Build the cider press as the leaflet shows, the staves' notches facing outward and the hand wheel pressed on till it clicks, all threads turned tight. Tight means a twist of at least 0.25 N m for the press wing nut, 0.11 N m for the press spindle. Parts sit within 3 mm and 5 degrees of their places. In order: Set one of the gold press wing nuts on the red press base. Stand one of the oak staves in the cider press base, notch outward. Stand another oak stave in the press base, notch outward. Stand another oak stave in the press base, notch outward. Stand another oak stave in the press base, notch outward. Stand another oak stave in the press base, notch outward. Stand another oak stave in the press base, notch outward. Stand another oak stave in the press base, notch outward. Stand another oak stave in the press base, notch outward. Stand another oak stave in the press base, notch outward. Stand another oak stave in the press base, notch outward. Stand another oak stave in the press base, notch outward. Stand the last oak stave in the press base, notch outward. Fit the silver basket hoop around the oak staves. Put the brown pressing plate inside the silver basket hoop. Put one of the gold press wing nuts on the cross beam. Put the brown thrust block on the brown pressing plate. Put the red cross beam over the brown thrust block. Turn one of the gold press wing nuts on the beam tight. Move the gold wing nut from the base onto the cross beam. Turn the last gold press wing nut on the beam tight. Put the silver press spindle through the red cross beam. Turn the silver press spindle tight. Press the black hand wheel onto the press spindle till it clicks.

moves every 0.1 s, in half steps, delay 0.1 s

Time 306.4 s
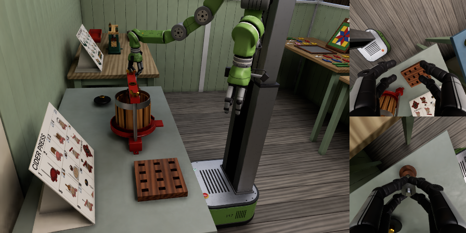C529 R439661686500600500595500467000t520494645i518509647m482511645r482493647e511582663 L556602458500600500465500406049t519533647i518468647m482467647r482533647e577564528

R502448500
R500432500
R504434496500498500500
R507438480500488500500
R513444456500476498500
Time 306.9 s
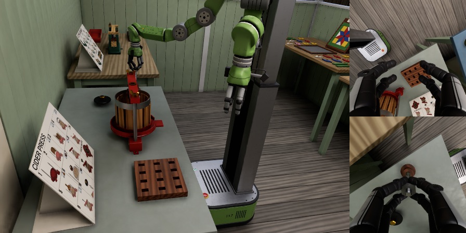C529 R439650686499600500595501468000t520494645i518509647m482511645r482493647e513582662 L556602458500600500465500406049t519533647i518468647m482467647r482533647e577564528

R522442419500460498500
R529436391500446498500
R534432375498436500500
R536430369498434498500
R538430369500434498500
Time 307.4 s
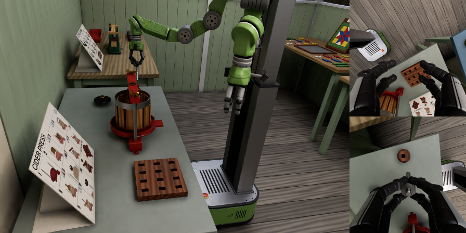C529 R445635666499600500600501504000t520494645i518509647m482510645r482493647e521584653 L556602458500600500465500406049t519533647i518468647m482467647r482533647e577564528

R536432369500434498500
R534432369498432498500
R532434369498432498500
R530434369498434498500
R530434369498434498500
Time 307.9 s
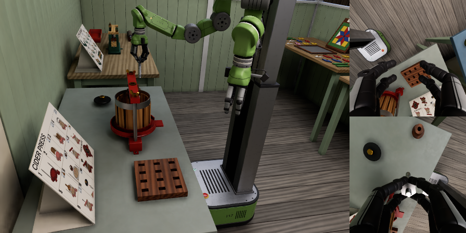C529 R453619632499600501581500559000t520494645i518509647m482510645r482493647e527579642 L556602458500600500465500406049t519533647i518468647m482467647r482533647e577564528

R528434367498432498500
R526436367500432500500
R524436365500432500500
R520438365498432500500t498516491i501471483m501475486r501532480
R514440366498430498500i501471483m501475486r501532480
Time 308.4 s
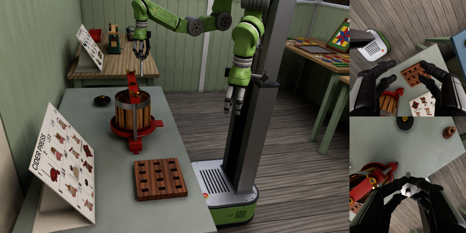C529 R460603598500600501535499594000t520494645i518509647m482510645r482493647e526566629 L556602458500600500465500406049t519533647i518468647m482467647r482533647e577564528

R508444364498430500500i501471483m501475486r501532480
R500448364498432500500i501471483m501475486r501532480
R492452366498434500500i501471483m501475486r501532480
R484460378496438500500i502471483m502475486r501532480
R479470395496446502500i502471483m502475486r502532480
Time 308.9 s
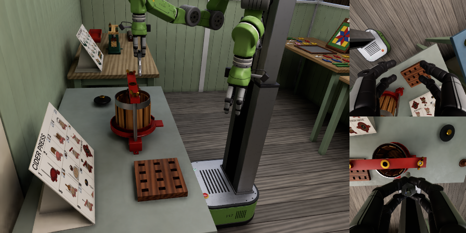C529 R460590563501600502475499597000t519494645i518509647m482511645r482493647e518550609 L556602458500600500465500406049t519533647i518468647m482467647r482533647e577564528

R480484421496458502500i502471483m502475486r502532480
R482496443496470502500i502471483m502475486r502532480
R489510472496484502500i502471483m502475486r502532480
R496514490t498516491i502471483m502475486r502532480
R500512502498498502500i502471483m502475486r502532480
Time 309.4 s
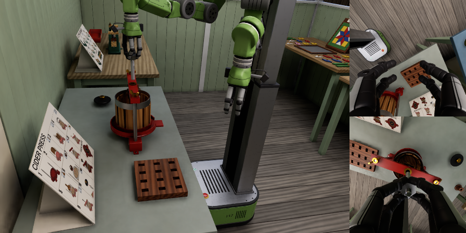C529 R456588544501600501444500583000t519494645i518509647m482510645r482493647e510540596 L556602458500600500465500406049t519533647i518468647m482467647r482533647e577564529

Ri502471483m502475486r502532480
Ri502471483m502475486r502532480
Ri502471483m502475486r502532480
Ri502471483m502475486r502532480
Ri502471483m502475486r502532480
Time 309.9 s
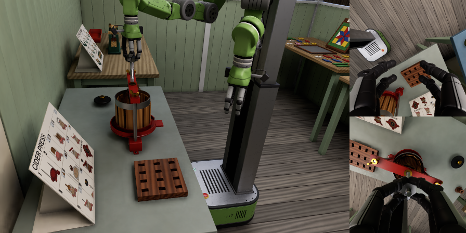C529 R455590543500600500443500582000t519494645i518509647m482511645r482493647e511542596 L556602458500600500465500406049t519533647i518468647m482467647r482533647e577564529

Ri502471483m502475486r502532480
Ri502471483m502475486r502532479
Ri502471483m502475486r502532479
Ri502471483m502475486r502532479
Ri502471483m502475486r502532479
Ri502471483m502475486r502532479
Ri502471483m502475486r502532479
Ri502471483m502475486r502532479
R502496506i502471483m502475486r502532479
Ri502471483m502475486r502532479
Ri502471483m502475486r502532479e502482504
R504496504i502471483m502475486r502532479
